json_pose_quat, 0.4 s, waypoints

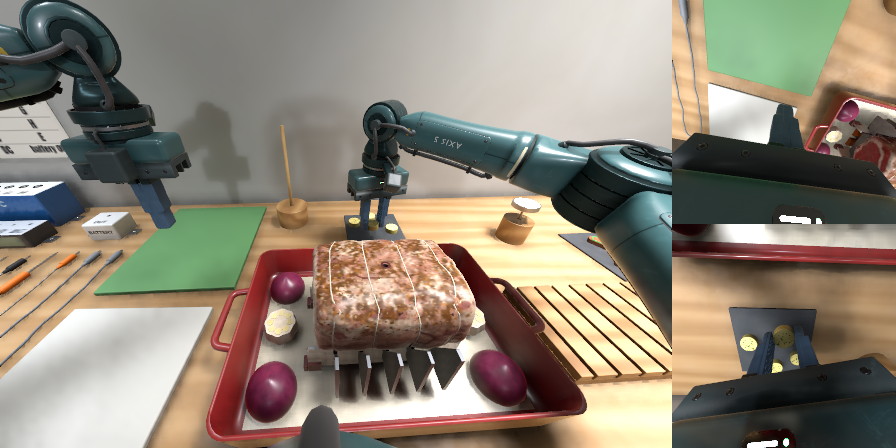R 528 -109 59, 1 1 -100, -26 97 1, 28. L 417 241 153, -1 1 -100, 3 -100 -1, 0. Base. Head -3 34. Camera 118 -5 339, 82 -5 -56, -5 -100 0
{"right": {"position": [0.528, -0.109, 0.059], "rotation": [0.004, -0.130, 0.992, 0.007], "gripper": 0.028}, "left": {"position": [0.417, 0.241, 0.153], "rotation": [0.005, -1.000, -0.016, 0.004], "gripper": 0.000}, "base": [0.000, 0.000, 0.000], "head": [-0.055, 0.600]}

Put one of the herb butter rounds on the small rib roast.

{"right": {"position": [0.481, -0.093, 0.133], "rotation": [0.003, -0.155, 0.988, 0.005], "gripper": 0.027}}
